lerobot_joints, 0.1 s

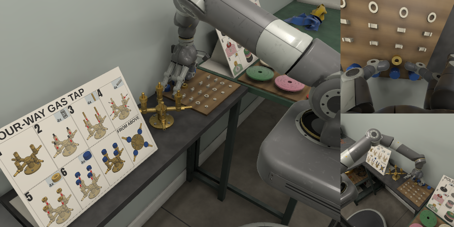R joints -7 65 -49 81 -106 -70 50, 651 -248 36, 0 2 -100, -7 100 2, 36, tips 0 -31 158, 30 124 157, 0 28 160, -30 124 157. Torso joints 755. Base. Camera 8 666 727, 49 -62 -61, -79 -62 0
{"j1.pos": -6.6, "j2.pos": 65.4, "j3.pos": -49.2, "j4.pos": 80.9, "j5.pos": -106.2, "j6.pos": -70.0, "j7.pos": 50.0, "grip.pos": 23, "thumb_x.pos": 0.0, "thumb_y.pos": -30.9, "thumb_z.pos": 157.7, "index_x.pos": 30.3, "index_y.pos": 124.4, "index_z.pos": 157.0, "middle_x.pos": 0.0, "middle_y.pos": 28.1, "middle_z.pos": 160.0, "ring_x.pos": -30.3, "ring_y.pos": 124.4, "ring_z.pos": 156.7, "t1.pos": 754.8, "forward.pos": 0.0, "left.pos": 0.0, "turn_left.pos": 0.0}

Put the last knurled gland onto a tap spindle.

{"j1.pos": -6.3, "j2.pos": 66.0, "j3.pos": -49.0, "j4.pos": 80.6, "j5.pos": -106.0, "j6.pos": -69.7, "j7.pos": 49.8, "grip.pos": 23, "thumb_x.pos": 0.0, "thumb_y.pos": -31.1, "thumb_z.pos": 157.6, "index_x.pos": 30.3, "index_y.pos": 124.3, "index_z.pos": 157.3, "middle_x.pos": 0.0, "middle_y.pos": 28.1, "middle_z.pos": 159.9, "ring_x.pos": -30.3, "ring_y.pos": 123.9, "ring_z.pos": 157.4, "t1.pos": 754.8, "forward.pos": 0.0, "left.pos": 0.0, "turn_left.pos": 0.0}
